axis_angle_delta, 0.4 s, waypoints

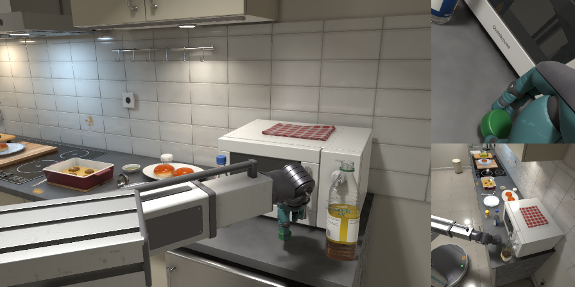R 309 -622 58, 0 -1 -100, 92 -39 0, 28, tips 15 23 122, 24 65 123, 7 67 123, -8 28 67, -17 31 57. Camera -474 -201 565, 93 -26 -27, -28 -96 -2

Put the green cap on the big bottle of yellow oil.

position: -2.4 0.1 10.8; rotation: 0.01 -0.01 -1.00 9.8; gripper: 1.3; thumb: 0.3 2.7 -1.0; index: -0.3 -1.5 -0.4; middle: -0.1 -1.5 -0.6; ring: 0.0 0.0 -0.2; little: 0.0 0.0 0.0
